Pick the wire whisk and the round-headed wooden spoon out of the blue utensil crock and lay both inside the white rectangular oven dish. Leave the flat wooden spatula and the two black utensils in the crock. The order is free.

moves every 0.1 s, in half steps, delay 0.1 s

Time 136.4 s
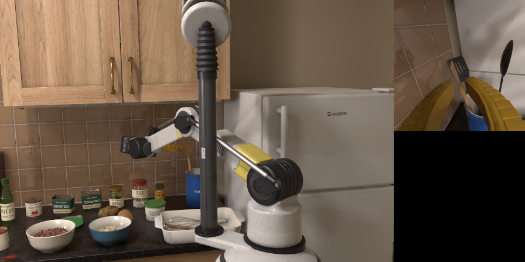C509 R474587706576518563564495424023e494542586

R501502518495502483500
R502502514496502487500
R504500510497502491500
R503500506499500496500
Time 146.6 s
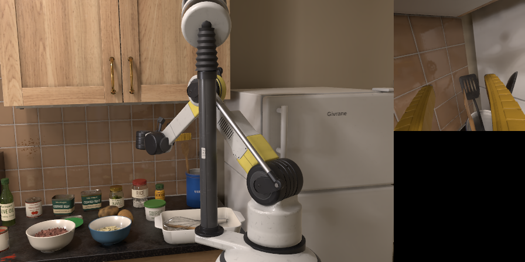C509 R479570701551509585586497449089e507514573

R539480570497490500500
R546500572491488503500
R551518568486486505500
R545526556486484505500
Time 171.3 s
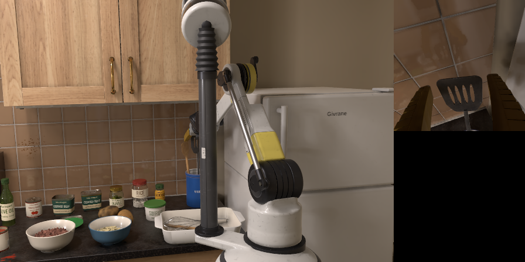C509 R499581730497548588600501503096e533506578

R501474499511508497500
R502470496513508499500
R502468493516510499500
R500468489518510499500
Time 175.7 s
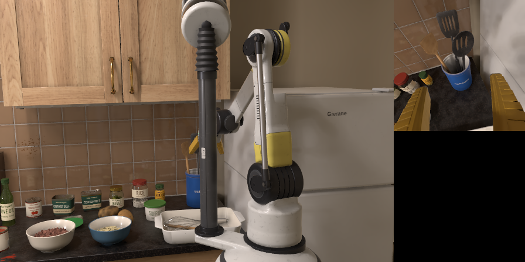C509 R508584664491562578600503508104e547485532

R511500572508496503500
R508500567508496503500
R504504557508498503500
R503506550506498503500
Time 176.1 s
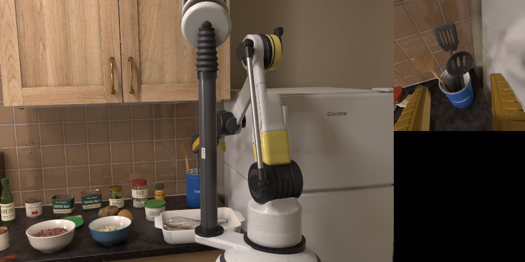C509 R511584680487557581599505512104e545487544

R502506542504498502500
R499506537503498503500
R498508532503500503500
R498510530
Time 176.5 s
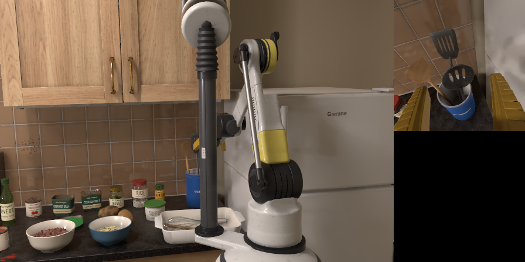C509 R511585689485554583599507513104e543490552

R497510525501500501500
R497510523
R497510520
R495508515
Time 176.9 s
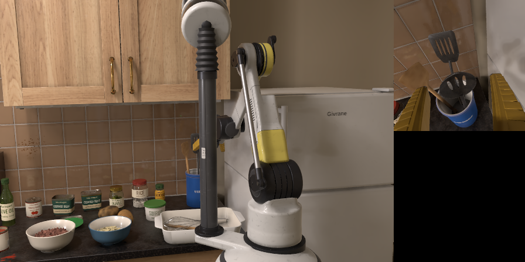C509 R510587695485553583599508513104e542492557

R497504508
R500502503
hold
hold
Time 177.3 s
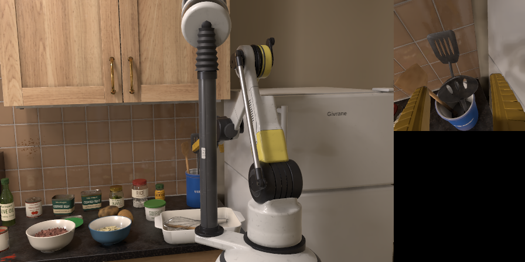C509 R510589697485553583599508513104e542493560

R500500500500500500460
R499500499500500500460
R500500500500500500460
R500500500
R500500500500500500477
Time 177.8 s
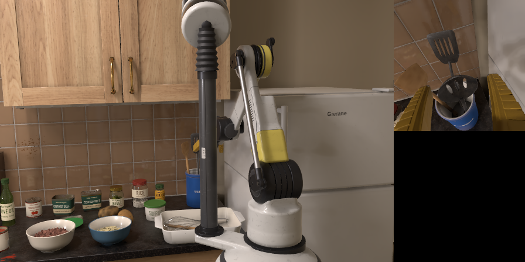C509 R510589697485553583599508513073e542493560

hold
hold
hold
hold
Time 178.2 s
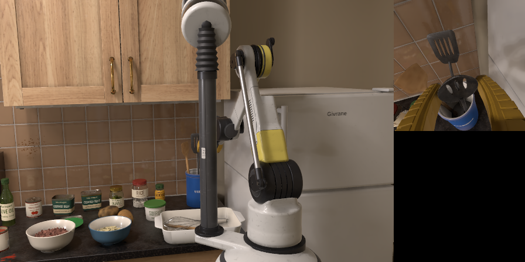C509 R510589697485553583599508513063e542493560

hold
R500500500500502500500
R500500500500504500500
R500500500500506500500
R501500501500508500500
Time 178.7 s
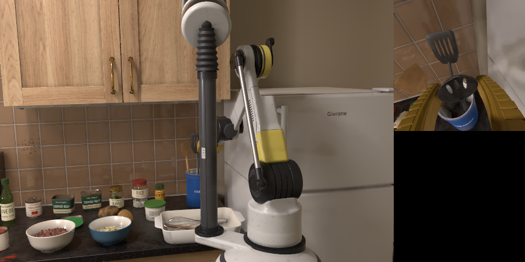C509 R510589697486553583599508511063e541493560

R501500501500508500500
R500500500499508501500
R499500499499506501500
R500500500500506500500
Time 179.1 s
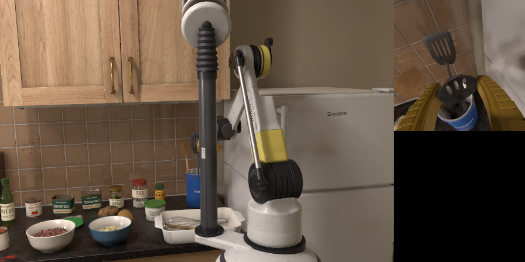C509 R510589697491554584599509505063e540493560

R500500500500508500500
R500500500499508501500
R500500500499508501500
R501500501500506500500
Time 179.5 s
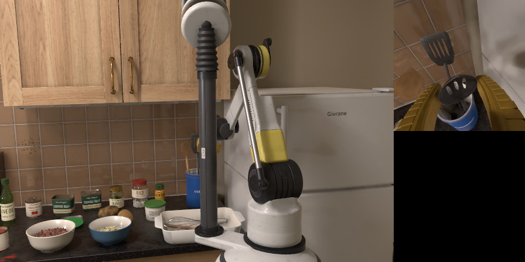C509 R510589697495554584600509500063e540493560

R500500500500506500500
R500500500500506500500
hold
hold
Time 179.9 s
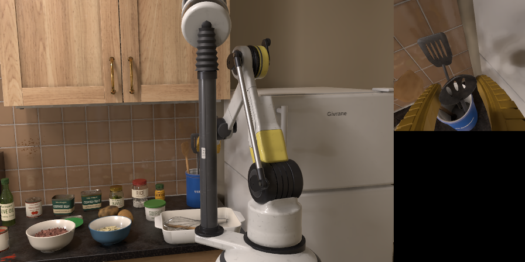C509 R510589697498554584600509497063e539494560

hold
R500502500500496500508
R499502499499492499500
R499504499499490499500
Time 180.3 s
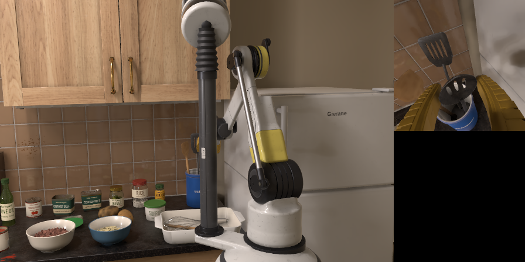C509 R510589697497554584600509498063e539494560

R499504499499488499500
R499502499500488500500
R499500499500488500500
R500498500501486499500
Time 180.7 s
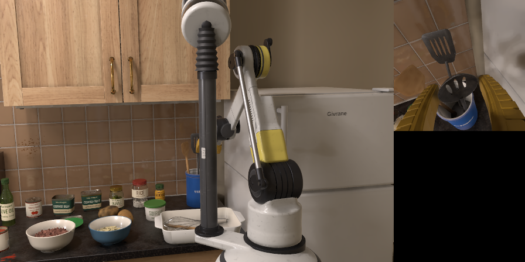C509 R510589697490555583599508506072e540493560

R499498501501486499500
R501498501503490500500
R501496501503492500500
hold
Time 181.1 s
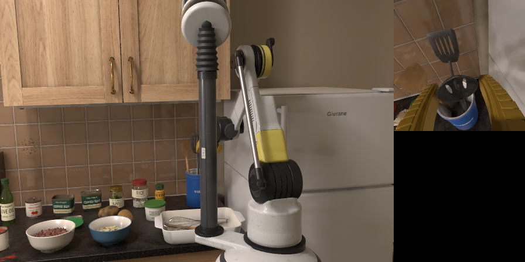C509 R510589697483553583599507515072e542493560

hold
hold
R500500500500500500485
hold
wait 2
